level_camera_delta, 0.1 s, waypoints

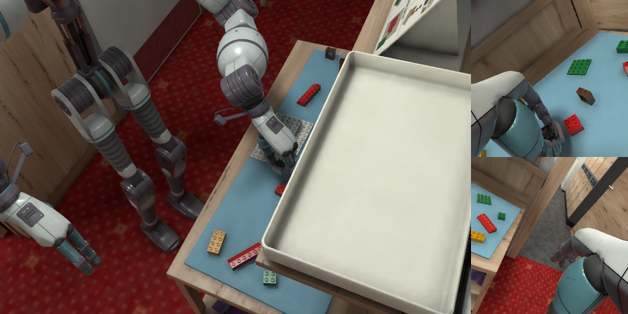R -463 848 413, 1 100 0, 79 -1 -61, 119, tips 21 -14 152, 30 130 154, 6 130 155. L 3 1004 702, 2 100 -2, -78 3 63, 12, tips 21 -36 153, 24 -82 154, 9 -55 79. Base. Camera 1096, -10 80 59, 99 12 0

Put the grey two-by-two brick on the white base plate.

R500500500500501501500t500500500i500500500 L496519587502485501488t503482495i502517495m500500500 B500500500
